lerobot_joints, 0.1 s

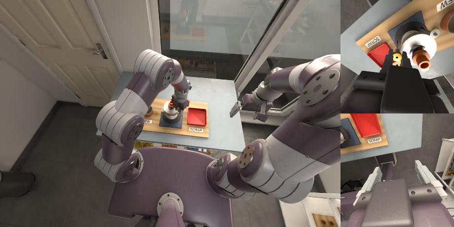R joints 21 0 12 121 0 46 -21, 332 -296 363, 0 0 -100, 0 -100 0, 94. L joints -27 31 25 92 0 31 167, 422 1 202, 0 0 -100, 65 76 0, 24. Torso joints 840. Base. Head 7 60. Camera 8 7 879, 49 6 -87, 12 -99 0
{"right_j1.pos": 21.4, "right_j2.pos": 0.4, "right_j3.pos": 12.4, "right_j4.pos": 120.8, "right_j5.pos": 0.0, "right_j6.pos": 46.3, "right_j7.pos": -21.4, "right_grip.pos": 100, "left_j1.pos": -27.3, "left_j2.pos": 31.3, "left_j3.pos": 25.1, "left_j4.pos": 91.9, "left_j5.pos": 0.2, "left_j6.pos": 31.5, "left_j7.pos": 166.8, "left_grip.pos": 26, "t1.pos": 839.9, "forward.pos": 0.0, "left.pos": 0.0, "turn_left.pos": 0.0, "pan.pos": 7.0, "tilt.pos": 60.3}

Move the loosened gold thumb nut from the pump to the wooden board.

{"right_j1.pos": 21.4, "right_j2.pos": 0.3, "right_j3.pos": 12.4, "right_j4.pos": 120.9, "right_j5.pos": 0.0, "right_j6.pos": 46.3, "right_j7.pos": -21.5, "right_grip.pos": 100, "left_j1.pos": -28.5, "left_j2.pos": 27.8, "left_j3.pos": 24.0, "left_j4.pos": 93.6, "left_j5.pos": -0.3, "left_j6.pos": 33.9, "left_j7.pos": 161.9, "left_grip.pos": 0, "t1.pos": 839.9, "forward.pos": 0.0, "left.pos": 0.2, "turn_left.pos": 0.0, "pan.pos": 6.9, "tilt.pos": 60.3}
